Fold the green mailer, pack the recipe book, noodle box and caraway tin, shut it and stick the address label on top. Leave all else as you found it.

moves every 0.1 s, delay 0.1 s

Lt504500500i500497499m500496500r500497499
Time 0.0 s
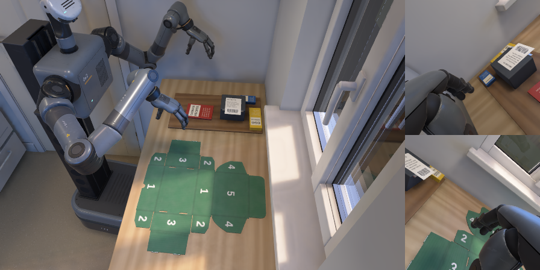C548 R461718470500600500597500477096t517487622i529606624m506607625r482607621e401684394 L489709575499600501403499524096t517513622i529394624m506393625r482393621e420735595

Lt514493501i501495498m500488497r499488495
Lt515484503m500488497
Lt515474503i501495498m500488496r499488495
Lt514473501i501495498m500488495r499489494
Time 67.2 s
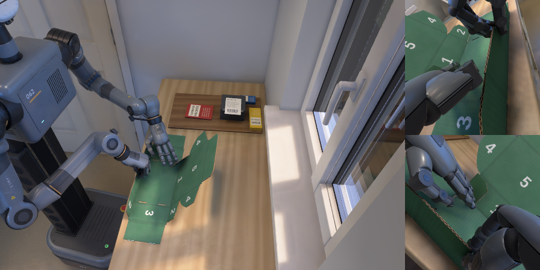C548 R430753431490600501599510504000t518536624i524550625m506548623r488546619e346719367 L445765464500600500455500589044t560409568i534352589m506345598r478353594e363718536

L488498497i500504505m500505506
L488495517500506500500t499500500i500503503m500503504r500499498e490493515
L498497536500514500500m500501501r500497496e502485528
L505499547500518500500t503501501m500499499r500497495e511480534
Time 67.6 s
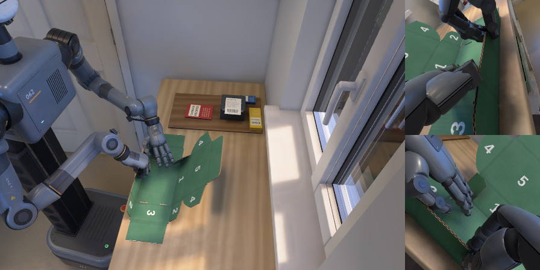C548 R429753431490599501599510504000t518536624i524550625m506549622r488545619e346719367 L441764466500600500461500592040t559409568i533357596m506348603r478353594e361718537

L507499549500519501500t505501501r500498497e512478533
Rt504532485i499486494m500499500 L502498547500517501500t504500501r500500501e506479528
L494498546500514500500t502499501
L486498544500511500500t502498501r500501501
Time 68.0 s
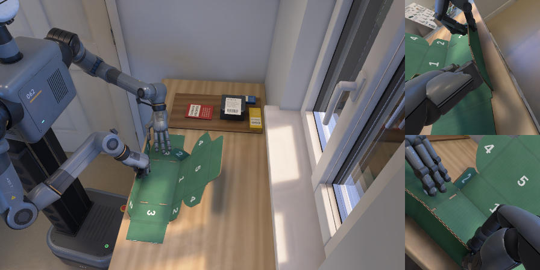C548 R430753431490599501599510504000t517536624i524550625m506549622r488545619e346719367 L442763487500600500487500599040t563409569i533358596m506347602r478352593e365709551

L481498541501509501500t504499500r500503504
L486499528501505501500t502500500
L494500511500502501500
Lt499501500i500501502r500501501
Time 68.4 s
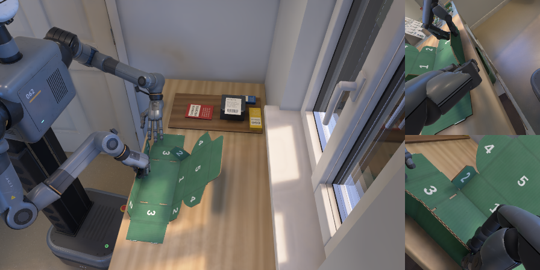C548 R430753431490599501599510504000t517536624i524550625m506549622r488545619e346719367 L436762502500600500498500600039t566408569i533358596m506347602r478355596e359701559

L502501500i500500501
Li500499500
L491501508500504500500
L475502519500510500500t499500500
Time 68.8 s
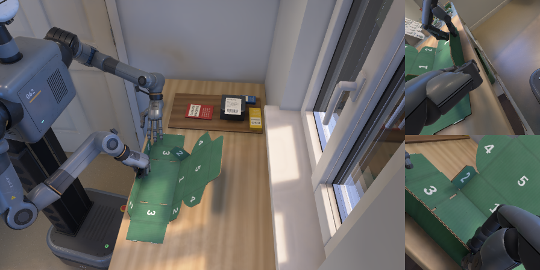C548 R430753431490599501599510504000t517536624i524550625m506549622r488545619e346719367 L435762502500600500499500600040t565409569i533357596m506347602r478356597e359701559

L463504517500514500500i500499498
Rt503532485m500500501r500499500 L457507506501517500500i500498498e479487506
L470506490501513501500i500498497
L492503477500506501500
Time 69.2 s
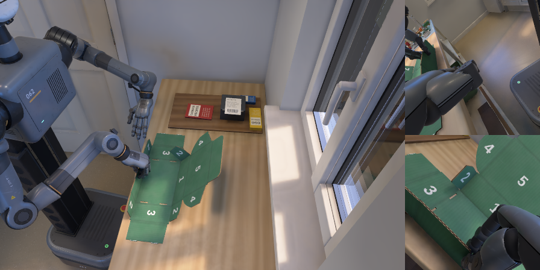C548 R430753431490599501599510504000t517536624i524550625m506549623r488545619e346719367 L419764507500600500521500598041t564409569i533356596m506347602r478356597e350695563

L510501474i500500501
Rm500499499r500498499 L518500478i500502503
L524500486i500502503
L529501493i500499499
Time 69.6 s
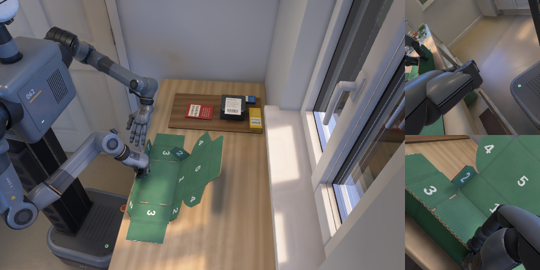C548 R430753431490599501599510504000t517536624i524550625m506549623r488545619e346719367 L423764497500600500523500597040t564409569i533357596m506347602r478355597e355698561

L530501492
L529501487
L526500481r500501500
L524500478
